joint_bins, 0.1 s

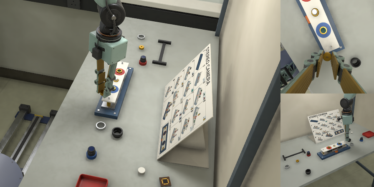R joints -18 37 122 -6 25 -34, 623 180 924, -5 -6 -100, 84 -54 -1, 25. Torso joints 165. Base. Camera 889 -829 1851, -9 74 -67, 98 19 8

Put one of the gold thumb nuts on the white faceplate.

127 129 126 127 128 123 0 128 128 128 128
